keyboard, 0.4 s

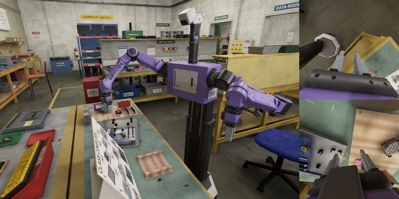R -334 514 1186, 0 100 -1, -62 0 79, 66. L 363 423 660, 0 100 0, -63 0 -78, 33. Base. Camera 599, -1 34 94, 100 2 0

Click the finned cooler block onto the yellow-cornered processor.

R> a50 r8 w96 q13
